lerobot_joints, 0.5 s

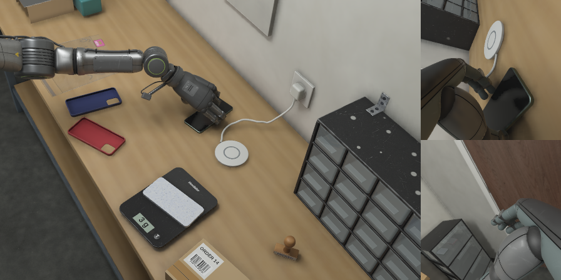R joints -6 66 97 87 -15 46, 619 -577 223, 58 68 -45, 79 -61 9, 114, tips 18 -13 147, 25 124 148, 5 125 149, -15 125 145, -33 123 122. L joints 24 45 54 61 -39 -70, 731 694 20, 33 43 -84, -84 53 -6, 67, tips 18 -13 148, 28 -99 149, 8 -97 149, -11 -48 78, -25 -47 70. Torso joints 862. Camera 861 -404 1123, -7 66 -74, 98 17 7
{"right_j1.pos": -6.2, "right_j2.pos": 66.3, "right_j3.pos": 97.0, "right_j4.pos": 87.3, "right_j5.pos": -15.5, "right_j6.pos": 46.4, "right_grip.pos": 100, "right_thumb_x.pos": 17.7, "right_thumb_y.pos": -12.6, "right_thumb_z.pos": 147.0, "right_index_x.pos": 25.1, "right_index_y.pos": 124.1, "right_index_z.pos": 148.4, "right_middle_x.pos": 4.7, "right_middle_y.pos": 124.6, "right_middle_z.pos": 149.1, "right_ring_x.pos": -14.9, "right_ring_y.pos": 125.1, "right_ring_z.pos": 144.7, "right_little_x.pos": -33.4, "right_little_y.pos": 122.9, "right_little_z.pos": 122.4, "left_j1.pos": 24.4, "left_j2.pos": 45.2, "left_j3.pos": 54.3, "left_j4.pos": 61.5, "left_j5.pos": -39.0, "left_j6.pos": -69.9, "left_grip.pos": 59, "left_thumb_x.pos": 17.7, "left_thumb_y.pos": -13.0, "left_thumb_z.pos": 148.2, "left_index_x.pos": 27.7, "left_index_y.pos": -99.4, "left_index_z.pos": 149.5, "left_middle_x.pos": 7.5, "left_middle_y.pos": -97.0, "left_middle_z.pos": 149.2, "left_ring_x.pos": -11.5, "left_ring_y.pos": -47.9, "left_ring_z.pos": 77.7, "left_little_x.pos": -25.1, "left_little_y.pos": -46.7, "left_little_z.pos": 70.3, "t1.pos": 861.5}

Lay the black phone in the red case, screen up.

{"right_j1.pos": -6.2, "right_j2.pos": 66.2, "right_j3.pos": 97.0, "right_j4.pos": 87.3, "right_j5.pos": -15.5, "right_j6.pos": 46.4, "right_grip.pos": 100, "right_thumb_x.pos": 17.7, "right_thumb_y.pos": -12.6, "right_thumb_z.pos": 147.0, "right_index_x.pos": 25.1, "right_index_y.pos": 124.1, "right_index_z.pos": 148.4, "right_middle_x.pos": 4.7, "right_middle_y.pos": 124.6, "right_middle_z.pos": 149.1, "right_ring_x.pos": -14.9, "right_ring_y.pos": 125.1, "right_ring_z.pos": 144.7, "right_little_x.pos": -33.4, "right_little_y.pos": 122.9, "right_little_z.pos": 122.4, "left_j1.pos": 24.4, "left_j2.pos": 45.2, "left_j3.pos": 54.2, "left_j4.pos": 61.5, "left_j5.pos": -39.0, "left_j6.pos": -69.9, "left_grip.pos": 44, "left_thumb_x.pos": 18.1, "left_thumb_y.pos": -17.1, "left_thumb_z.pos": 148.3, "left_index_x.pos": 27.7, "left_index_y.pos": -95.4, "left_index_z.pos": 149.5, "left_middle_x.pos": 7.5, "left_middle_y.pos": -94.2, "left_middle_z.pos": 149.2, "left_ring_x.pos": -11.9, "left_ring_y.pos": -48.2, "left_ring_z.pos": 74.0, "left_little_x.pos": -25.3, "left_little_y.pos": -47.7, "left_little_z.pos": 67.2, "t1.pos": 861.5}
